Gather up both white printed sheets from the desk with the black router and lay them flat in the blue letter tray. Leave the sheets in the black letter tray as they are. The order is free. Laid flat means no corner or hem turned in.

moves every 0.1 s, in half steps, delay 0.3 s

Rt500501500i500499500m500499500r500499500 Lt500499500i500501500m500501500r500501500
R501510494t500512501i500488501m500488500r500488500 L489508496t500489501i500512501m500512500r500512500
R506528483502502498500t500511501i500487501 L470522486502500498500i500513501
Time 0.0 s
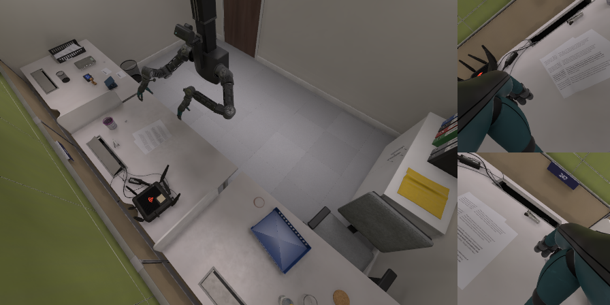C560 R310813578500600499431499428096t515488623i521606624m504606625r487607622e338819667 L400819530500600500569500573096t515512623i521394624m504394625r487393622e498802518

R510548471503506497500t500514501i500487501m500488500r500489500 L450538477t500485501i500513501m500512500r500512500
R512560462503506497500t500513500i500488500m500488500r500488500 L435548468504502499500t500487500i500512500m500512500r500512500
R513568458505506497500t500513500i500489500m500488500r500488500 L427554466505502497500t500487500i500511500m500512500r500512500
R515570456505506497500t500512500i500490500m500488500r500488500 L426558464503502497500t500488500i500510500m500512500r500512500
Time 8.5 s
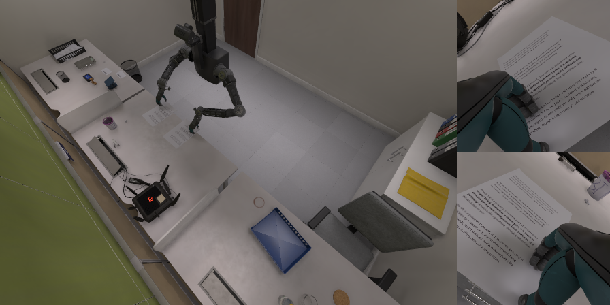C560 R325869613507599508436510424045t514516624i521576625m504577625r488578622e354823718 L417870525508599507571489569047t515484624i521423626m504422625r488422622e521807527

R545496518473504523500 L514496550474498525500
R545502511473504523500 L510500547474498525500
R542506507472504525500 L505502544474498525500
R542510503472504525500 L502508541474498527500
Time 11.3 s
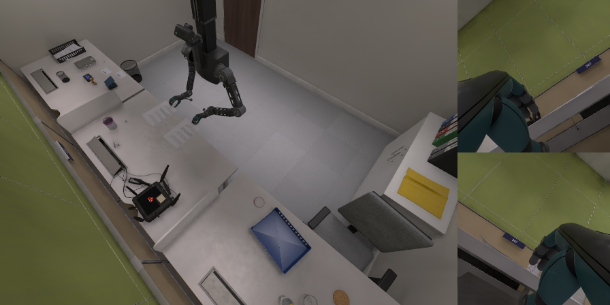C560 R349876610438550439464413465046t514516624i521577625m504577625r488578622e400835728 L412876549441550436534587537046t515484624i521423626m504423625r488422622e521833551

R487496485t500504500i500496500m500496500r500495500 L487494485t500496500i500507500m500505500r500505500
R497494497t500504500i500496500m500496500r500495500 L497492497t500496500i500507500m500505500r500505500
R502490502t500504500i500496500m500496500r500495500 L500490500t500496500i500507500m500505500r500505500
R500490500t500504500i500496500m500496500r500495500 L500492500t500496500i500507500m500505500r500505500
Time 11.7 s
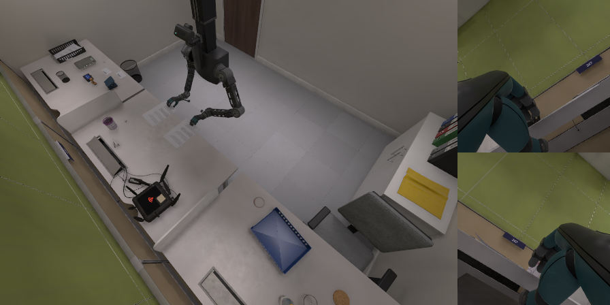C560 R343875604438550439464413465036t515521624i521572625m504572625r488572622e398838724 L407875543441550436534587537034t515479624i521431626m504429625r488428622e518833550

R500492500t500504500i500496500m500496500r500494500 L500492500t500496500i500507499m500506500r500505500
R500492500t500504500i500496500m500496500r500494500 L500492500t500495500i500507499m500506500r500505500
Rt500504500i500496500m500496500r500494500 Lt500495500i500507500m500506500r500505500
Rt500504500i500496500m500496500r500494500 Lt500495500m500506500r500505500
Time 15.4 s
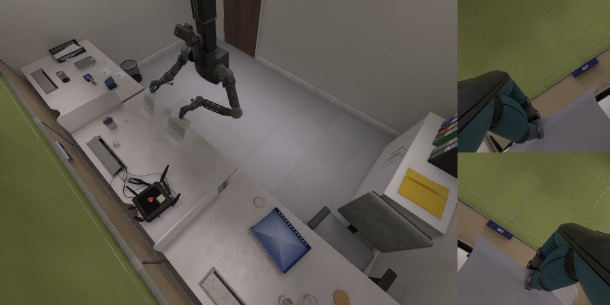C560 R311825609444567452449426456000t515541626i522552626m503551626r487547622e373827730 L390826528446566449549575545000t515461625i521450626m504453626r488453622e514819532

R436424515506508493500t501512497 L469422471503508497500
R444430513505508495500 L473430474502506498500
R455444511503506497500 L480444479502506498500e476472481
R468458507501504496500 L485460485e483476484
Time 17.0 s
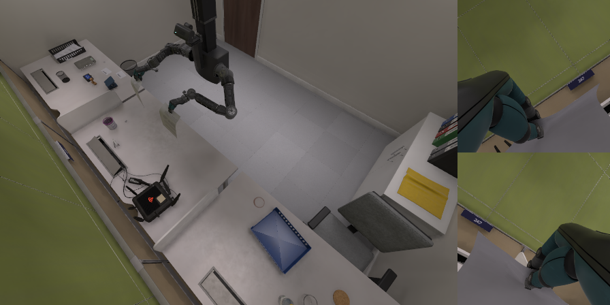C560 R287794615446574461440433456000t514542626i523552626m503551627r487547622e347798732 L378794518445572457557570544000t515461625i521450626m504453626r488453622e501805521

R500480500e502476500 L500480500e502474502
Re502492500
hold
hold
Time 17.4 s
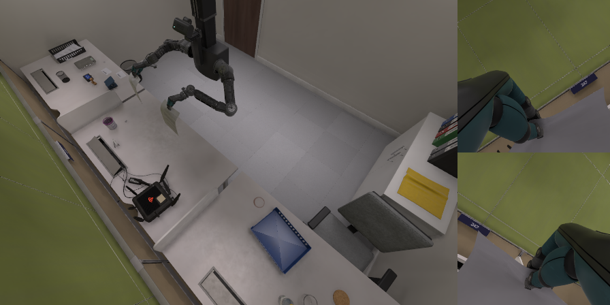C560 R287786615446574461440433456000t514542626i523552626m503551627r487547622e347788732 L378786518445572457557570544000t515461625i521449626m504453626r488453622e501796521

hold
hold
hold
hold
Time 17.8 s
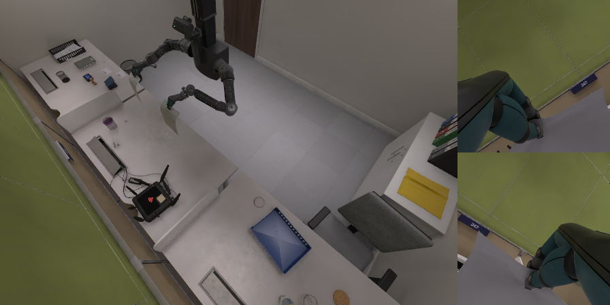C560 R287786615446574461440433456000t514542626i523552626m503551627r487547622e347787732 L378786518445572457557570544000t515461625i521449626m504453626r488453622e501795521

hold
hold
hold
hold
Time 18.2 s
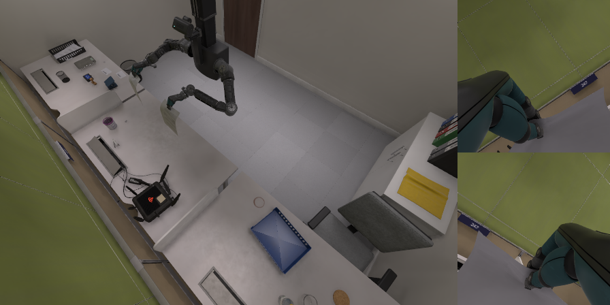C560 R287786615446574461440433456000t514542626i523552626m503551627r487547622e347787732 L378786518445572457557570544000t515461625i521449626m504453626r488453622e501795521

hold
hold
hold
B500501500
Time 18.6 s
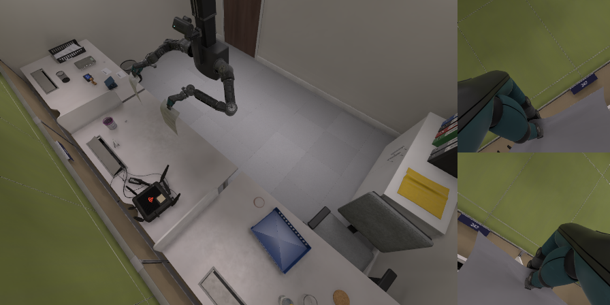C560 R287786615446574461440433456000t514542626i523552626m503551627r487547622e347787732 L378786518445572457557570544000t515461625i521449626m504453626r488453622e501795521

B500503499
B500506499
B500510498
B500515497
B500518496
B500522495
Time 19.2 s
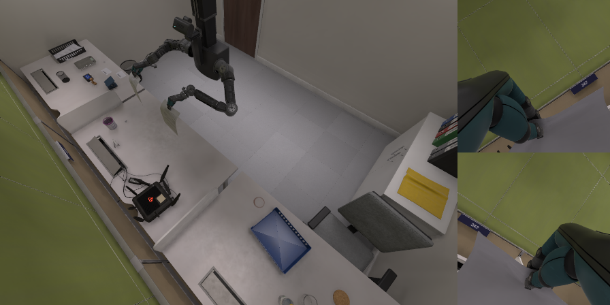C560 R288785614446574461440433456000t514542626i523552626m503551627r487547622e348787731 L378786517445572457557570544000t515461625i521449626m504453626r488453622e502795520

B500525495
B499529494
B499532494
B500535493
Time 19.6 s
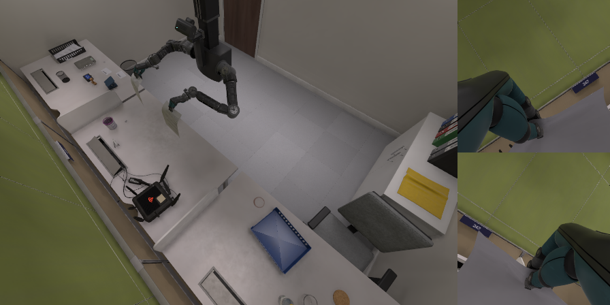C560 R294786611445574462439433457000t514542626i523552626m503551627r487547622e354787727 L383786512444572458557570543000t515461625i521449626m504453626r488453622e506795515

B499538492
B498542491
B499545490
B498548490
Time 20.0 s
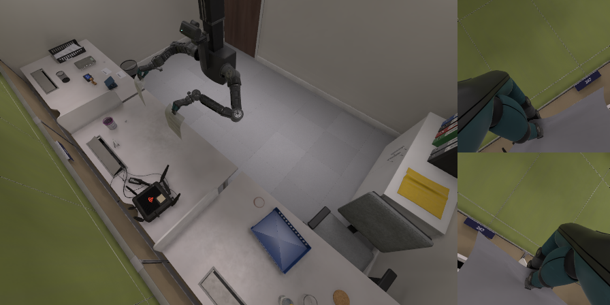C560 R303786604444574463439433458000t514542626i523552626m503551627r487547622e365787720 L390786504444572459558570542000t515461625i521449626m504453626r488453622e513795505

B497551490
B497554489
B497556488
B496559488
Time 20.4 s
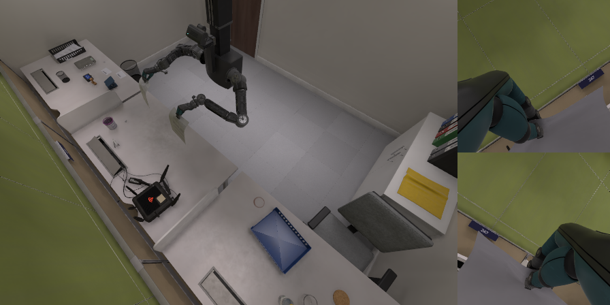C560 R316785596443574464437433460000t514542626i523552626m503551627r487547622e381787710 L400785493442572461559570540000t515461625i521449626m504453626r488453622e523795491

B495562487
B494564487
B493566486
B492568486
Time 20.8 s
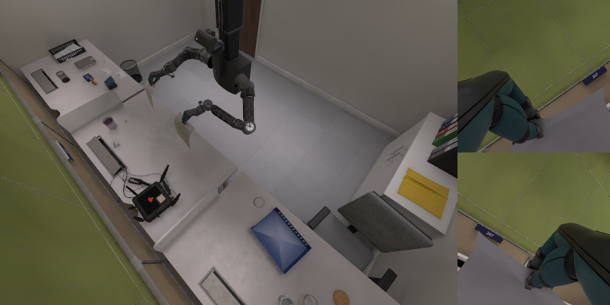C560 R333785585442574466436433462000t514542626i523552626m503551627r487547622e401787697 L413786480441572463561570538000t515461625i521449626m504453626r488453622e535795474

B491570485
B491571485
B490573485
B488574485
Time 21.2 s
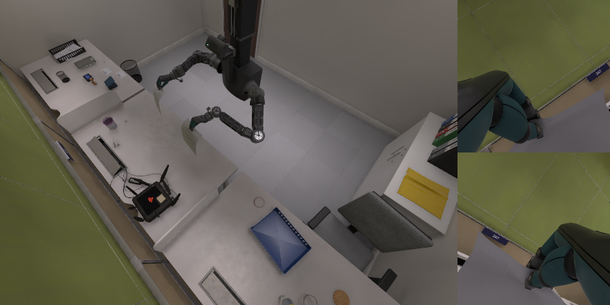C560 R353785573441574469435433465000t514542626i523552626m503551627r487547622e424787682 L429786464440572465562570536000t515461625i521449626m504453626r488453622e550795453

B487576485
B487577484
B486577484
B484577484
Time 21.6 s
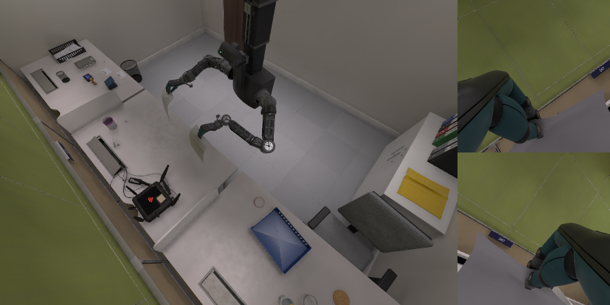C560 R375786559440574471433433468000t514542626i523552626m503551627r487547622e451787665 L446786447438572468564570533000t515461625i521449626m504453626r488453622e566795431

B483578484
B483578483
B482578483
B480578484
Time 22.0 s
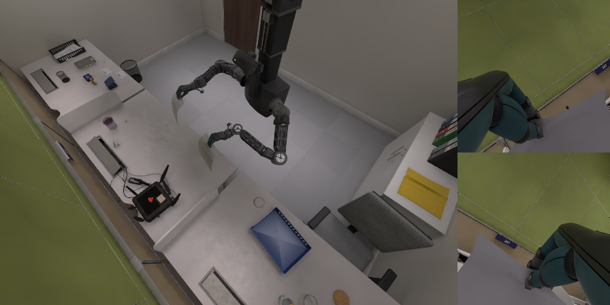C560 R399786544438574474432433471000t514542626i523552626m503551627r487547622e479787647 L465786429437572471565570530000t515461625i521449626m504452626r488453622e584795407

B479578484
B479577484
B479576484
B478574484
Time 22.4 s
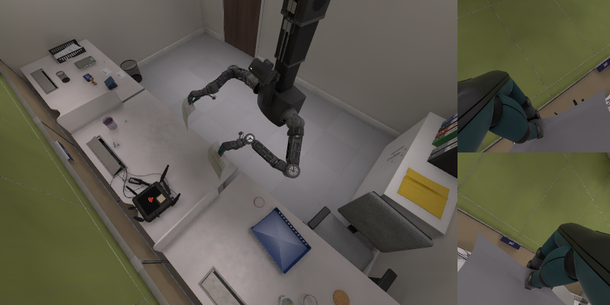C560 R424785529437574477430433474000t515542626i523552626m503551627r487547622e509787627 L484786411435572474566570527000t515460625i521450626m504452626r488453622e602795383

B477573484
B476572484
B476571485
B476569485
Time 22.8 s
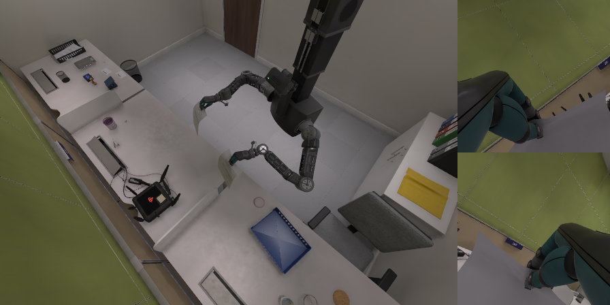C560 R448786514436574480429433477000t515542626i523552626m503551627r487547622e538787608 L503785393434572477568570524000t515460625i521450626m504452626r488453622e619795360

B476567485
B475565485
B475563486
B476561487
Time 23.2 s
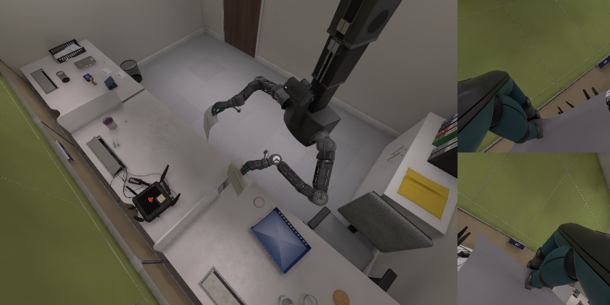C560 R472786499435574483428433480000t515542626i523552626m503551627r487547622e566787590 L521785376433572480569570521000t515460625i521450626m504452626r488453622e636795338

B476559487
B476556487
B477554488
B477551489
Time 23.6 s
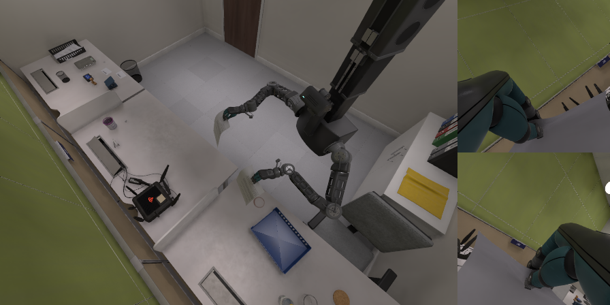C560 R493786487435574486428433483000t515542626i523552626m503551627r487547622e591787573 L538786362433572482569570518000t515460625i521450626m504452626r488453622e651795318

B477548489
B479545489
B480543490
B481539491
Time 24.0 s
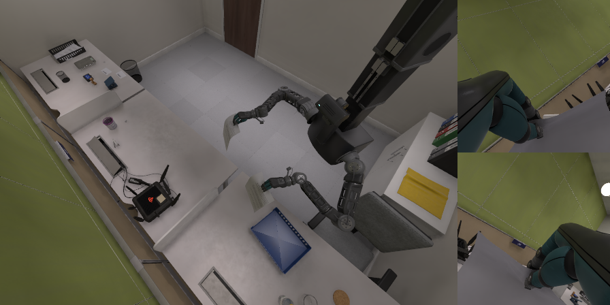C560 R512786476434574488427433486000t515542626i523552626m503551627r487547622e613787558 L552785349432572485570570516000t515460625i521450626m504452626r488453622e664795302

B482536492
B483534492
B484531492
B486528493
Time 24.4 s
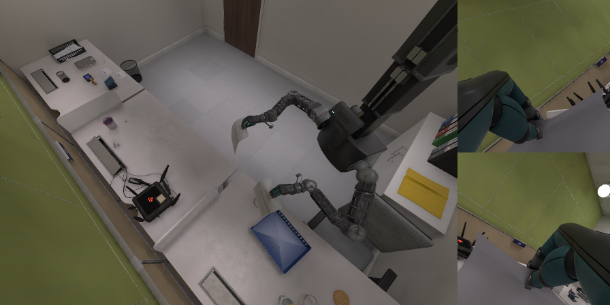C560 R527786467434574490427433488000t515542626i523552626m503551627r487547622e631787546 L564785339432572487570570514000t514461625i521450626m504452626r488453622e675795288

B488524494
B489521495
B490518496
B492515497
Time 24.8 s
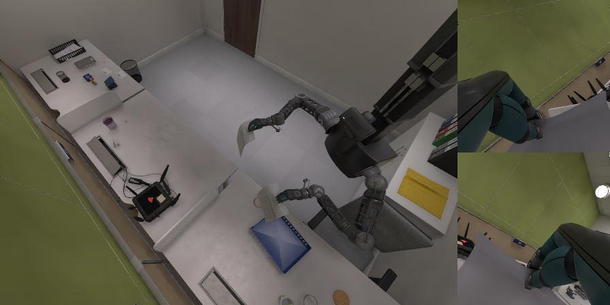C560 R539786461434574491426433490000t515542626i523552626m503551627r487547622e645787537 L572786332431572488571570512000t514461625i521450626m504452626r488453622e682795278

B494512497
B495508498
B497505499
hold
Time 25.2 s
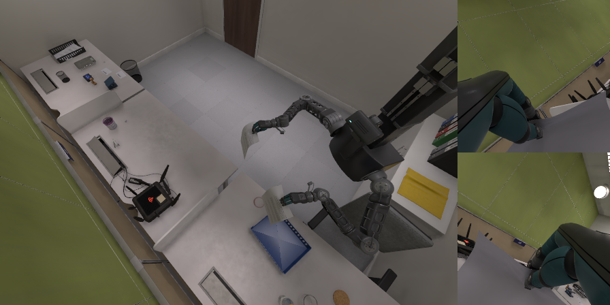C560 R545786457434574492426433490000t515542626i523552626m503551627r487547622e652787531 L577786328431572489571570511000t514461625i521450626m504452626r488453622e687795272

hold
hold
hold
hold
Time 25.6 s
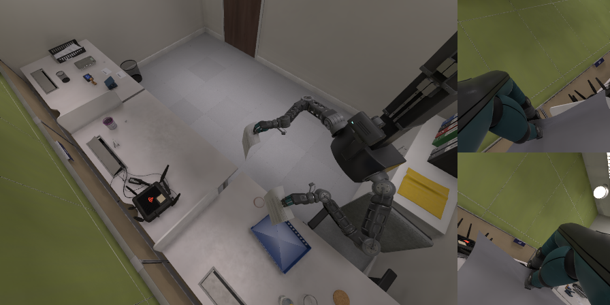C560 R546786456434574492426433491000t515542626i523552626m503551627r487547622e655787530 L579786327431572489571570511000t514461625i521450626m504452626r488453622e688795270

hold
hold
hold
hold
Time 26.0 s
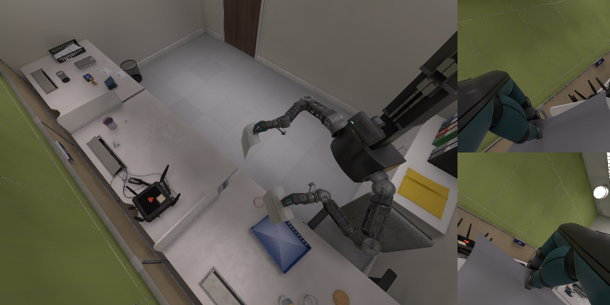C560 R546786456434574492426433491000t515542626i523552626m503551627r487547622e655787530 L578786327431572489571570511000t514461625i521450626m504452626r488453622e688795271

hold
hold
hold
hold
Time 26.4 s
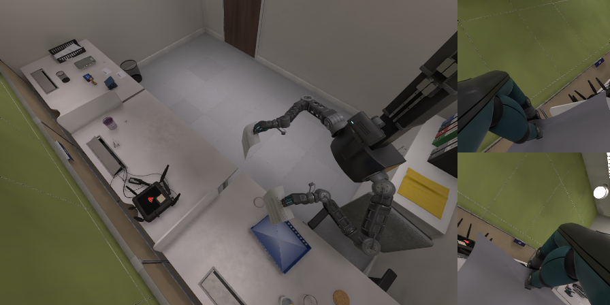C560 R546786456434574492426433491000t515542626i523552626m503551627r487547622e655787530 L578786327431572489571570511000t514461625i521450626m504452626r488453622e688795270

hold
hold
hold
hold
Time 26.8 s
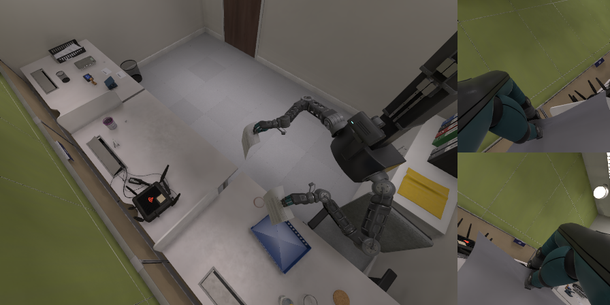C560 R546786456434574492426433491000t515542626i523552626m503551627r487547622e655787530 L578786327431572489571570511000t514461625i521450626m504452626r488453622e688795270

L500500492500508500500
L499500484500518502500
L498500473500528502500
L496502471500534502500
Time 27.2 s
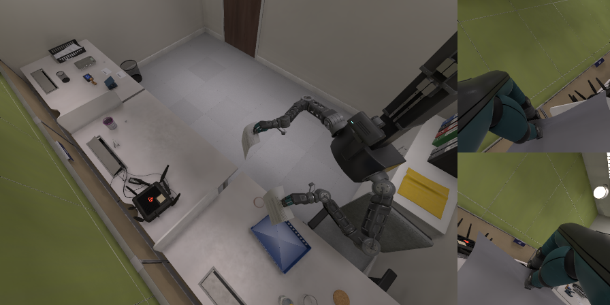C560 R546786456434574492426433491000t515542626i523552626m503551627r487547622e655787530 L578786327431572490571570511000t514461625i521450626m504452626r488453622e688795270

L496502469501538504500
L496502469501538504500
L496500469501538504500
L496498469501536504500
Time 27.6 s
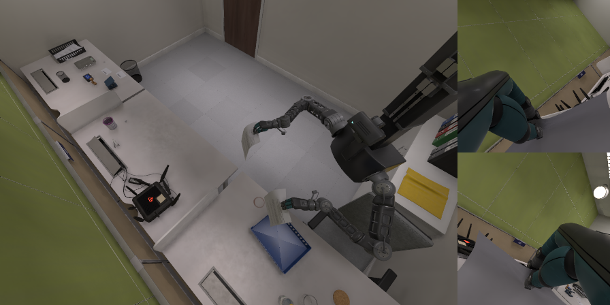C560 R546786456434574492426433491000t515542626i523552626m503551627r487547622e655787530 L578786323430571503571571496000t514461625i521450626m504452626r488453622e697789265

L497500475502526502500
L497500485502516500500
L498500491502512500500
L497500497500512502500
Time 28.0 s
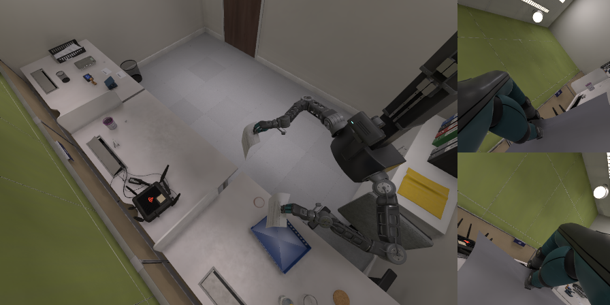C560 R546786456434574492426433491000t515542626i523552626m503551627r487547622e655787530 L577786317431569522565573479000t514461625i521450625m504452626r488453622e705779260

L498502500500514500500
L497502493500512500500
L497498483502510502500
L497502487502510502500
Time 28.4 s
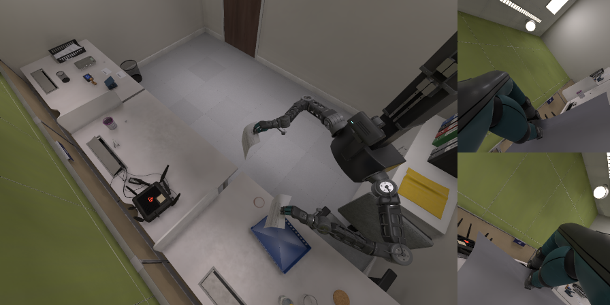C560 R546786456434574492426433491000t515542626i523552626m503551627r487547622e655787530 L577786316433568529563573473000t514461625i521450625m504452626r488453622e706771258

L499502487500512500500e485426505
L499502484498512500500e484432507
L498498479500512500500
L499502485500512500500
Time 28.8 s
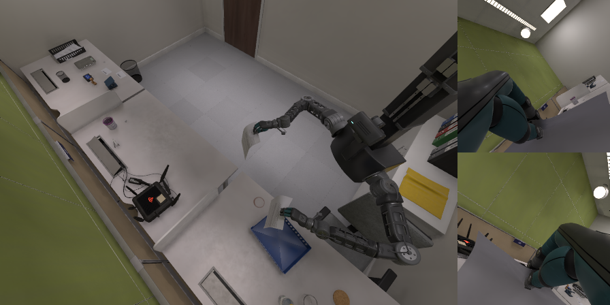C560 R546786456434574492426433491000t515542626i523552626m503551627r487547622e655787530 L576786314434567535559574469000t514461625i521450625m504452626r488453622e704757258

L497504483500520500500
L495502476500530502500e467478509
L493502468502536502500e457488511
L493504468502536500500e450500512
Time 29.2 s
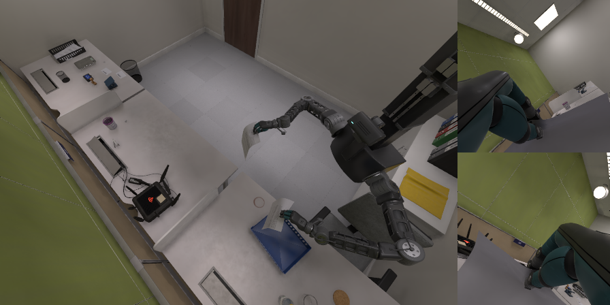C560 R546786456434574492426433491000t515542626i523552626m503551627r487547622e655787530 L576786311437566541556575464000t514461625i521450625m504452626r488453622e701747259

L494504472502532500500e450508512
L495502476502530500500e459520510
L496502481502524500500e465520509
L497502485502516500500e470514508
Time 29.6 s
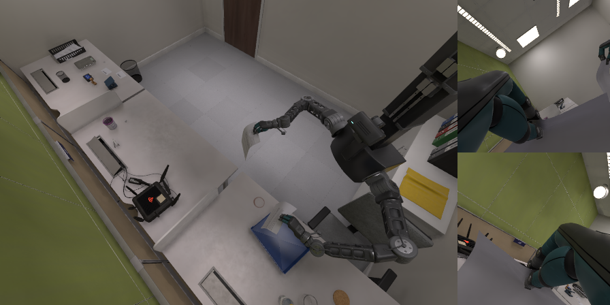C560 R546786456434574492426433491000t515542626i523552626m503551627r487547622e655787530 L575786305449565556544576452000t514461625i521450625m504452626r488453622e693744261

L497500493502510500500e480508506
hold
hold
hold
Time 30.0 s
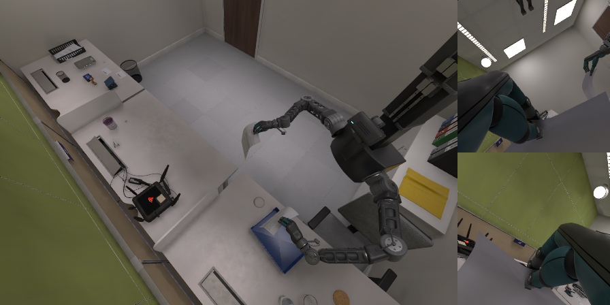C560 R546786456434574492426433491000t515542626i523552626m503551627r487547622e655787530 L575786302457564564536577447000t514461625i521450625m504452626r488453622e685747263

hold
hold
hold
hold
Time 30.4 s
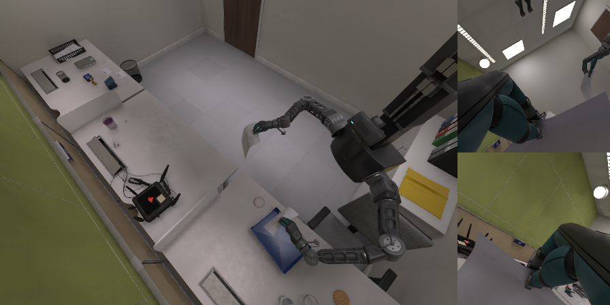C560 R546786456434574492426433491000t515542626i523552626m503551627r487547622e655787530 L574786302458564564536577447000t514461625i521450625m504452626r488453622e684748264

hold
hold
hold
hold
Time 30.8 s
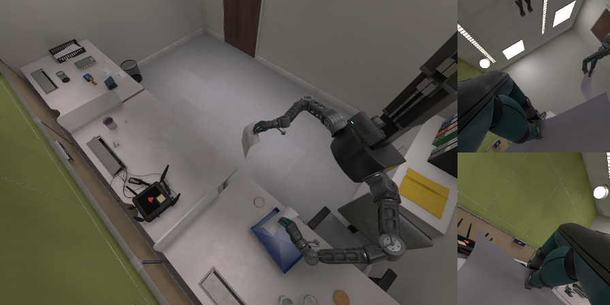C560 R546786456434574492426433491000t515542626i523552626m503551627r487547622e655787530 L574786302458564564536577447000t514461625i521450625m504452626r488453622e684748264

hold
hold
hold
L487518503500496500500e494516501
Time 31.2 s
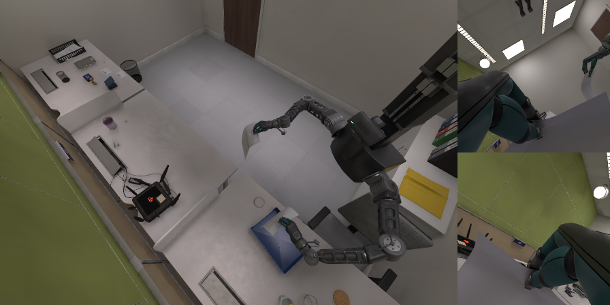C560 R546786456434574492426433491000t515542626i523552626m503551627r487547622e655787530 L574786302458564564536577447000t514461625i521450625m504452626r488453622e684748264

L476538505500492502500e487530501
L481566504e485542503
L492582500500496500500e481544504
L504592491e485544503
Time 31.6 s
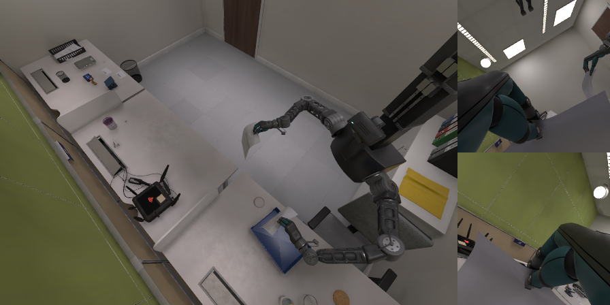C560 R546786456434574492426433491000t515542626i523552626m503551627r487547622e655787530 L573789302457564563537577447000t514461625i521450625m504452626r488453622e684749264

L514590483e489540504
L522586472
L528580463498500500500
L534572456497500497500
